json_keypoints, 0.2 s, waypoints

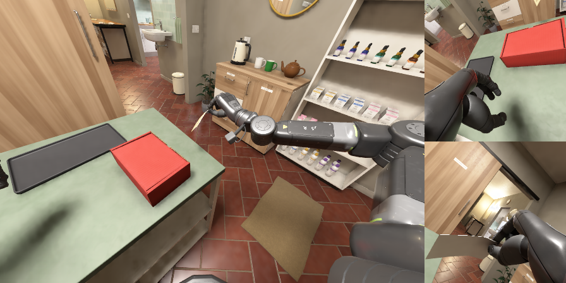R 607 -249 189, 79 23 -57, 55 16 82, 0, tips 15 42 124, 17 51 125, 6 45 63, -10 43 56, -22 42 50. L 439 269 193, -5 -9 -99, -86 50 0, 31, tips 15 -24 124, 24 -70 125, 6 -70 125, -10 -40 66, -21 -39 60. Base. Head -25 32. Camera 166 -38 457, 66 -35 -66, -41 -91 8
{"right": {"points": [512.9, -276.9, 257.6, 601.7, -250.5, 180.7, 612.7, -247.3, 197.1], "thumb": [14.7, 41.6, 123.5], "index": [16.7, 50.7, 125.3], "middle": [6.4, 44.6, 62.6], "ring": [-10.0, 43.4, 55.7], "little": [-22.0, 42.0, 50.4]}, "left": {"points": [445.1, 279.6, 312.8, 416.8, 282.1, 193.4, 461.3, 256.3, 193.4], "thumb": [15.0, -23.8, 124.4], "index": [23.5, -70.0, 125.4], "middle": [5.9, -70.3, 125.0], "ring": [-9.6, -39.7, 66.5], "little": [-21.4, -38.9, 59.9]}, "base": [0.0, 0.0, 0.000], "head": [-0.428, 0.559]}

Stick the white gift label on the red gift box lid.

{"right": {"points": [513.5, -276.5, 257.7, 602.0, -249.7, 180.5, 613.2, -246.2, 197.3], "thumb": [22.2, 60.1, 115.5], "index": [20.3, 29.5, 114.9], "middle": [6.4, 44.7, 62.6], "ring": [-10.1, 43.6, 55.6], "little": [-21.7, 42.0, 50.3]}, "left": {"points": [445.3, 280.3, 312.5, 417.2, 282.4, 193.0, 461.5, 256.7, 193.2], "thumb": [15.1, -23.6, 124.5], "index": [23.6, -69.1, 125.6], "middle": [5.9, -69.7, 125.1], "ring": [-9.7, -39.7, 66.5], "little": [-20.9, -38.7, 59.4]}, "base": [0.0, 0.0, 0.001], "head": [-0.425, 0.560]}
